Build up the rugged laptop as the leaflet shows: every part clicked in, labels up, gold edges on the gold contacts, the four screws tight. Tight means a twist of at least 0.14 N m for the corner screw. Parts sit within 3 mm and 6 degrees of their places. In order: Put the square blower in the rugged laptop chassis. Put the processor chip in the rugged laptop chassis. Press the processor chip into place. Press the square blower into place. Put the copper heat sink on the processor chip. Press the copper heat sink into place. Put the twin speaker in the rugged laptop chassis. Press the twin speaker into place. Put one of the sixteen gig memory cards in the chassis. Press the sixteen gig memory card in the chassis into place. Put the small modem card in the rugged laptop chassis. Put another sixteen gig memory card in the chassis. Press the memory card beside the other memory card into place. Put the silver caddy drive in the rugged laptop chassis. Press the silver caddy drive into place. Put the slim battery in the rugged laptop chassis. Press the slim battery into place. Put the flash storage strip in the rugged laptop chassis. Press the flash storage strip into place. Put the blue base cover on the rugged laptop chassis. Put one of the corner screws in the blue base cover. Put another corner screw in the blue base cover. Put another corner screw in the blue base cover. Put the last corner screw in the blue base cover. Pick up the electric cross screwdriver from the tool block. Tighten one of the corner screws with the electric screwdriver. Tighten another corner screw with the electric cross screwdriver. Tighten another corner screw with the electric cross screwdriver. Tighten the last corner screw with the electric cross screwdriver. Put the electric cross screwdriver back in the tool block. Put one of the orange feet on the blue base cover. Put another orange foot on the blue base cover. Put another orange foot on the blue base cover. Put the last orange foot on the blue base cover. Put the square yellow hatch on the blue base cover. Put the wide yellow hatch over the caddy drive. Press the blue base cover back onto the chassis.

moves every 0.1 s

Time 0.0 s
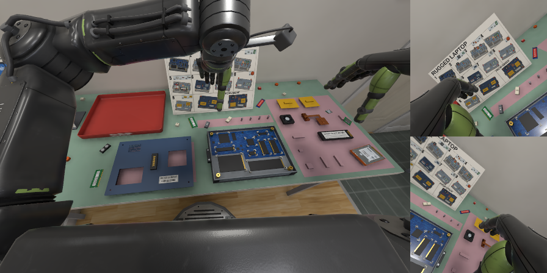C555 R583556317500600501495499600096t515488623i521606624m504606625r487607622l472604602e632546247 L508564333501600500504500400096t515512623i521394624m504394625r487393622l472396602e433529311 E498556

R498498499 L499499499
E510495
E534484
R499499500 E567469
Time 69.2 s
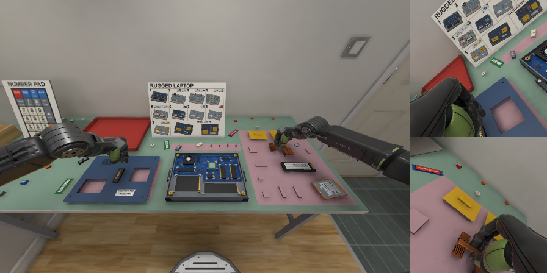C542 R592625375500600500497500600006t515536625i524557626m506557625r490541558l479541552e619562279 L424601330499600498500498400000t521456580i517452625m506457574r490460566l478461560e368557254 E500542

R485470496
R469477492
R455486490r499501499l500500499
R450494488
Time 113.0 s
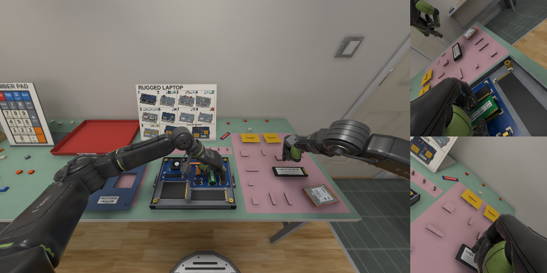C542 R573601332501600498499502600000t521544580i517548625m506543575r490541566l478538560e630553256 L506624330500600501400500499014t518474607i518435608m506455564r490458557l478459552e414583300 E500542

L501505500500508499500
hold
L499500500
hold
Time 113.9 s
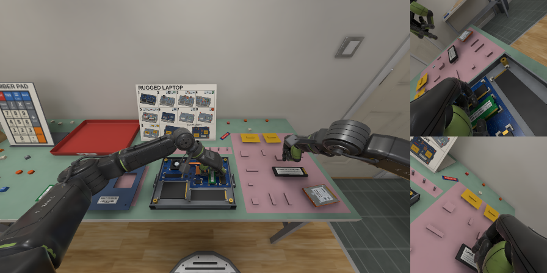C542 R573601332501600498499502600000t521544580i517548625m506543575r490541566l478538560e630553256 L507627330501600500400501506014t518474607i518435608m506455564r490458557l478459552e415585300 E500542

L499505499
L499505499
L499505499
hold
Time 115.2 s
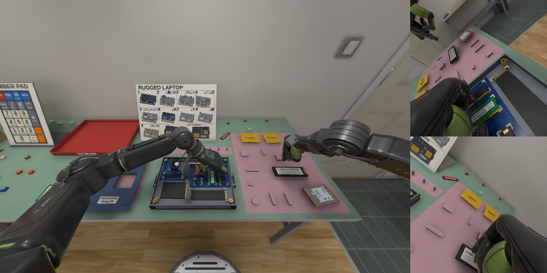C542 R573601332501600498499502600000t521544580i517548625m506543575r490541566l478538560e630553256 L506624330501600501400501506025t516482606i517427607m506457569r490458561l478460555e415584300 E500542

L494485497t500497500m500500505r500502504l501501503
Lr500502504l501501503
hold
hold
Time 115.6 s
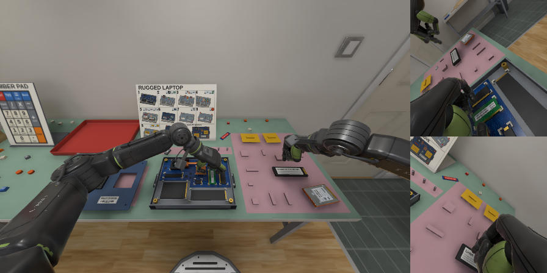C542 R573601332501600498499502600000t521544580i517548625m506543575r490541566l478538560e630553256 L505621329501600501400501506022t516479606i517427608m506457574r490460565l478461559e413582301 E500542

Lt504498501i499497502m500500501
Lt525485503i499482507m499501515r500501507l500500501
Lt544466497i501458505m497472545r499493532l500501513
Lt545448483i505442491m497419544r495453553l492479540
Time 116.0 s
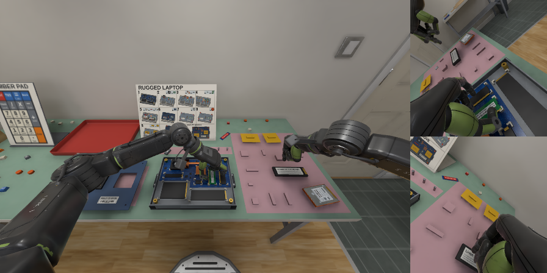C542 R573601332501600498499502600000t521544580i517548625m506543575r490541566l478538560e630553256 L505621329501600501400501506022t552458609i516395616m505445609r489459588l479462568e413582301 E500542

Lt524440470i508455485m499399514r493409533l483436537
Lt497448469i508477487m501424486r494409501l481423513
Lt486468480i506492493l488440486
Lt489488493i502501501m500494494r500483488
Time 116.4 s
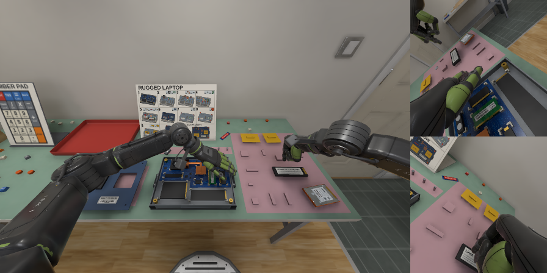C542 R573601332501600498499502600000t521544580i517548625m506543575r490541566l478538560e630553256 L505621329501600501400501506027t560398574i525360600m504352608r483362604l460382590e413582301 E500542

Lt496506506i495522518m499522512r501505503l499494495
Lt495521513i491554528m499569514r502545517l502520513
Lt485535513i492579521m501595481r505587498l511562512
Lt473543503i498568506m503574455r506585460l517577482
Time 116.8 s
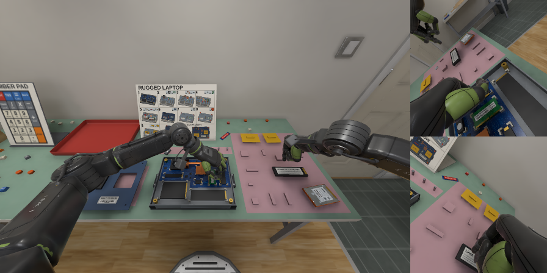C542 R573601332501600498499502600000t521544580i517548625m506543575r490541566l478538560e630553256 L505621329501600501400501506000t548423588i515426629m505441609r486432614l467424604e413582301 E500542

Lt470538494m502533459r505549447l514555461
Lt480524493i501513497r502512465l509519463
Lt489512496i500503499m500502493l503502483
Lm500500495r500500497l501500494
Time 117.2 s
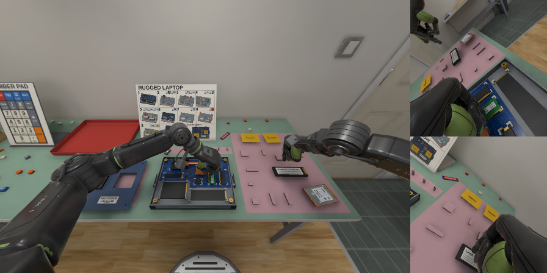C542 R573601332501600498499502600000t521544580i517548625m506543575r490541566l478538560e630553256 L505621329501600501400501506000t523456582i517452625m506457577r490460567l478461561e413582301 E500542

L500502499r500500499
L500507500499500501500t499500498
L499511499
L499512499
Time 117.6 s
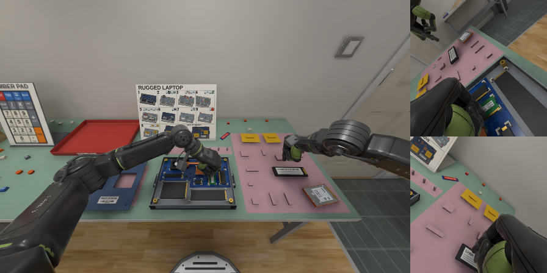C542 R573601332501600498499502600000t521544580i517548625m506543575r490541566l478538560e630553256 L505624330500600500400500506000t521456580i518454624m506456575r490460566l478461560e414583300 E500542

L499514499
L498517499500500501500
L496518499i499495502
L495518499i499493503
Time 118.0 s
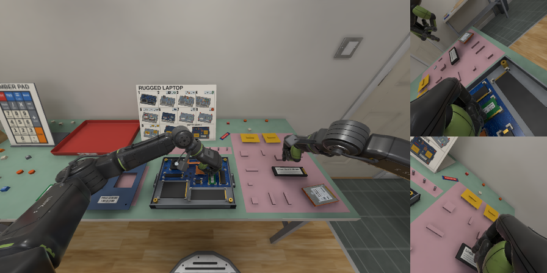C542 R573601332501600498499502600000t521544580i517548625m506543575r490541566l478538560e630553257 L506624331501600501400501506000t521457580i518459622m506456575r490460566l478461560e415584301 E500542

Li498491503
L494519499
L494518499499500502500i498489504
Li498488504
Li498488504
L498500501500500501500i498489504
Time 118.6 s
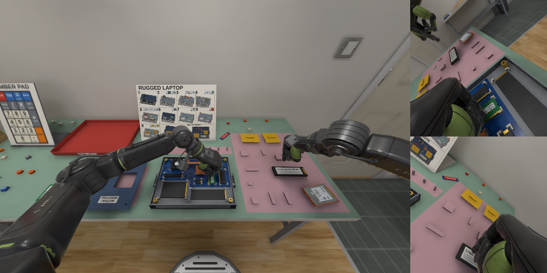C542 R573601332501600498499502600000t521544580i517548625m506543575r490541566l478538560e630553257 L506624331501600500400501506000t521456580i518458622m506456575r490460566l478461560e415584301 E500542

L495498500499500502500i498488504
L497491499i498489503
L498478498i498489503
L500474498i499496501
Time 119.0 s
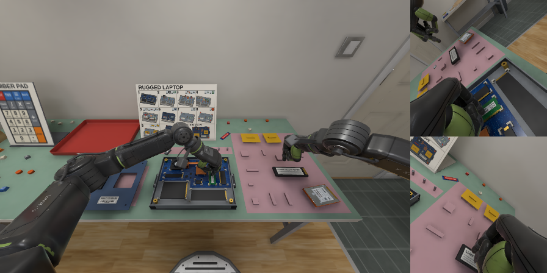C542 R573601332501600498499502600000t521544580i517548625m506543575r490541566l478538560e630553256 L505620329500600499400500507000t521456580i516446626m506456575r490460566l478461560e415582301 E500542

L499485499501500500500i500503499
hold
Li501504499
hold
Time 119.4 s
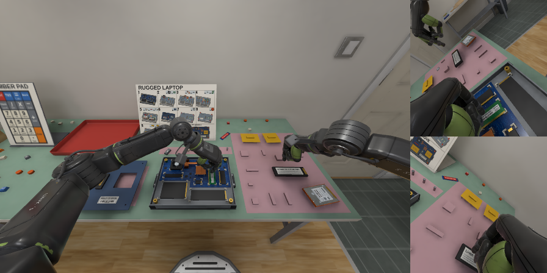C542 R573601332501600498499502600000t521544580i517548625m506543575r490541566l478538560e630553256 L505616330499600500400499506000t521456580i517449625m506456575r490460566l478461560e414580302 E500542

Li500503499 B500498499
Li500503499 B500492496
B501482492
B501472488
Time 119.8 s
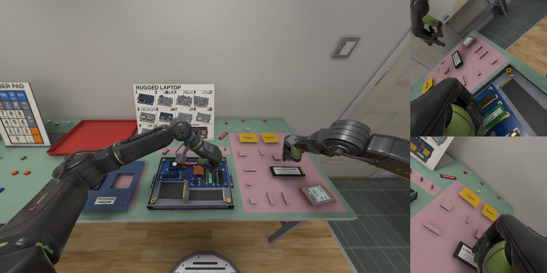C542 R574601332501600498499502600000t521544580i517548625m506543575r490541566l478538560e632553256 L505616330500600500400500506000t521456580i517452624m506456575r490460566l478461560e416580302 E500542

Li500501500 B501464484
B501457480
B501451477
B501446475
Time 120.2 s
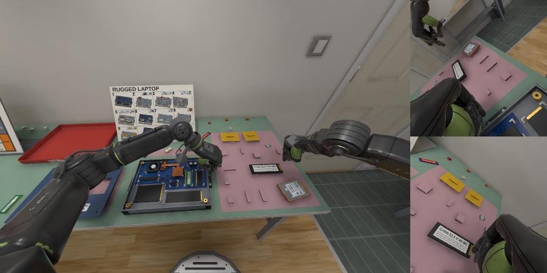C542 R574601332501600498499502600000t521544580i517548625m506543575r490541566l478538560e631553256 L505616330500600500400500507000t521456580i517453624m506456575r490460566l478461560e415580302 E500542

B501442473
Li500499500 B501440473
B501440473
Li500499500 B501442473
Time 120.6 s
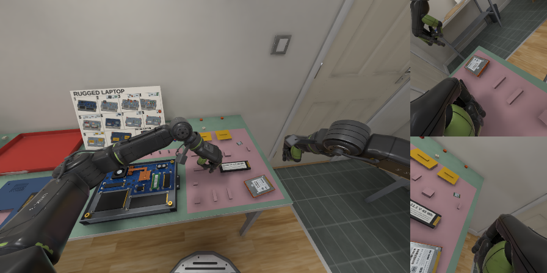C542 R573601332501600498499502600000t521544580i517548625m506543575r490541566l478538560e630553256 L505616330499600500400499506000t521456580i518454624m506456575r490460566l478461560e414580302 E500542

B501444474
Li500498501 B501448476
Li500498501 B501454479
B501461482
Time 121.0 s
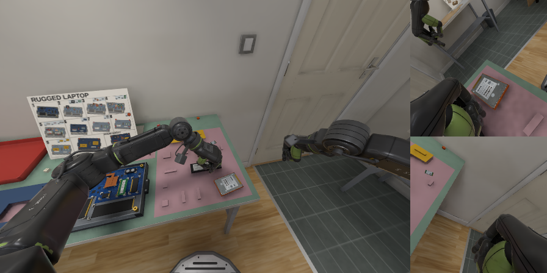C542 R573601332501600498499502600000t521544580i517548625m506543575r490541566l478538560e629553256 L504616330499600500400499507000t521456580i518453624m506456575r490460566l478461560e413580302 E500542

B501469486
B501477489
B500486493
hold
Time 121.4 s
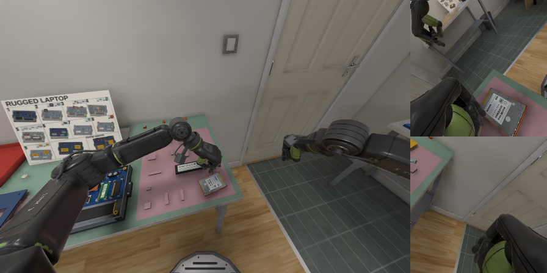C542 R572601332501600498499502600000t521544580i517548625m506543575r490541566l478538560e629553256 L504616330499600500400499507000t521456580i518452625m506456575r490460566l478461560e413580302 E500542

hold
hold
hold
L502499499
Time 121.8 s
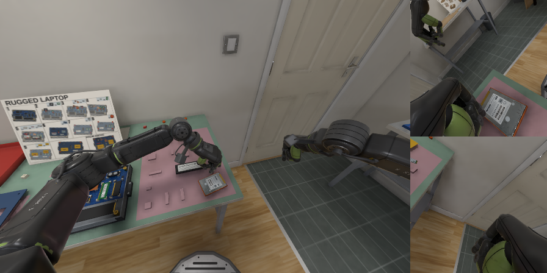C542 R573601332501600498499502600000t521544580i517548625m506543575r490541566l478538560e631553256 L505616330500600500400500506000t521456580i518452625m506456575r490460566l478461560e415580302 E500542

hold
hold
hold
hold
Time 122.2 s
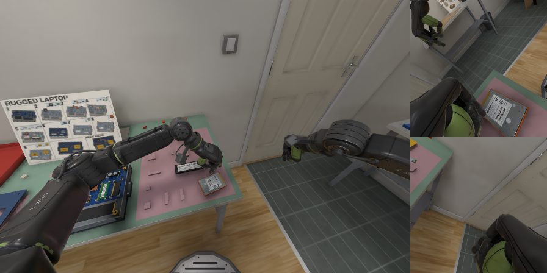C542 R573601332501600498499502600000t521544580i517548625m506543575r490541566l478538560e630553256 L505616330499600500400499507000t521456580i518452625m506456575r490460566l478461560e414580302 E500542

Lt500500504i499495501
L500499499t498504522i497479504
Lt496524541i497462504
Lt494548538i498452500
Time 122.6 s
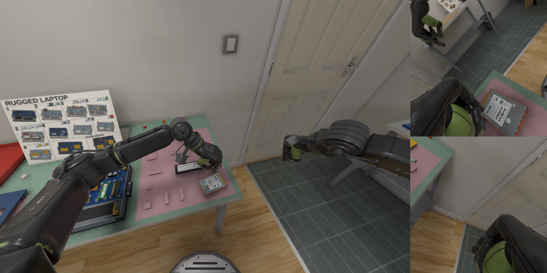C542 R573601332501600498499502600000t521544580i517548625m506543575r490541566l478538560e630553256 L505616330499600500400499507000t519461604i515434628m506456575r490460566l478461560e415580302 E500542

Lt496551519i500460495l501500499
Lt498532503
Lt499514498
Lt500505499i500494498
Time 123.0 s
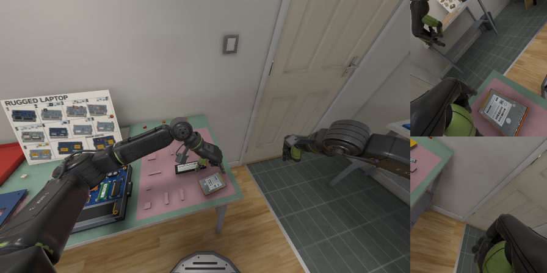C542 R573601332501600498499502600000t521544580i517548625m506543575r490541566l478538560e630553256 L505616330499600500400500507067t515510624i515399625m506456575r490460566l479461559e415580302 E500542

hold
L498499504500496500500t500490501i500509500
L495499515500484500500t500488501i500512500
L492499525500475500500t500487500i500512498
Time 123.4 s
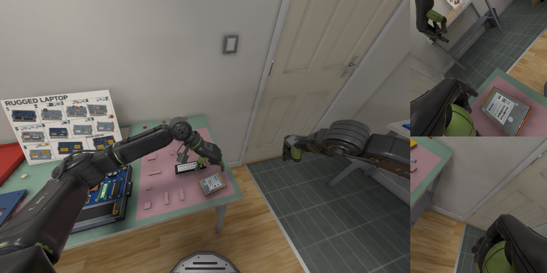C542 R573601332501600498499502600000t521544580i517548625m506543575r490541566l478538560e630553256 L504616333499600499400499496057t515503624i515407626m506456575r490460566l479461559e414580302 E500542

L491499528501472500500t500490496i500511487
L492499528501471500500t500489490i501512483
L492500528501471500500t501488484i501510486
L492499528501471500500t501490486i501510494
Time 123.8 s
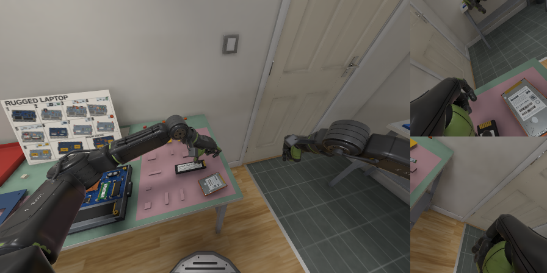C542 R573601332501600498499502600000t521544580i517548625m506543575r490541566l478538560e630553256 L501616345500600499411499455034t516488615i516422609m506456575r490460566l479461559e412579301 E500542

L492499528501471500500t501489492i501509499
L492499528501471500500t499498499i500501499m500500499
L491499528501471500500t500496499i501504499m500500497r500500497l500499498
L492499528501471500500t500497499i500502500m500500499r500500499l500499500
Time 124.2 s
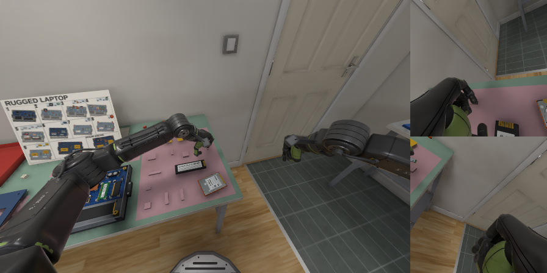C542 R573601332501600498499502600000t521544580i517548625m506543575r490541566l478538560e630553256 L497616358500600499438500422023t516480608i517428607m506456574r490460566l479461559e415579303 E500542

L492499528501471500500m500500501r500500501l500500501e516495508
L492499527500472500500t501497500e518495508
L491499528500471501500t500499499i500502499m501500500r500499500l501500500
L492499528501471501500t500499500i500499500m500500501r500499500
